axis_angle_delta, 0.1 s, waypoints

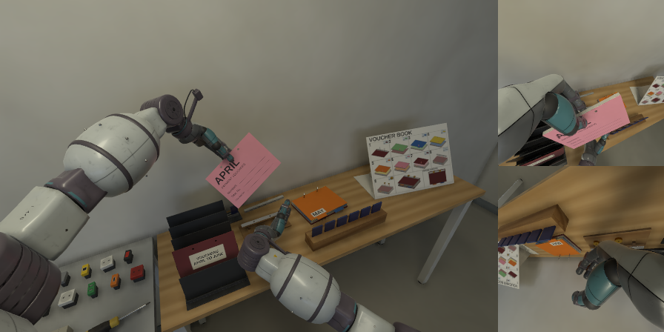R 742 -313 182, 47 -81 34, 41 -14 -90, 41, tips 21 27 153, 34 88 155, 9 88 154. L 825 -151 428, -46 -52 -72, -88 22 41, 3, tips 21 -46 153, 33 -68 155, 9 -69 154. Base. Camera 187 51 822, 77 -32 -55, -45 -89 -10

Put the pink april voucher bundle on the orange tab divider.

right position: -1.8 5.4 5.0; rotation: -0.67 -0.66 0.33 28.3; gripper: 4.1; thumb: 0.0 0.0 0.0; index: -0.1 0.0 -0.1
left position: -0.7 -4.7 1.5; rotation: -0.89 0.43 0.15 12.1; gripper: 0.0; thumb: 0.4 -2.9 -1.3; index: -0.3 1.5 -0.6; middle: -0.1 1.2 -0.6
base: 0.0 0.0 0.0
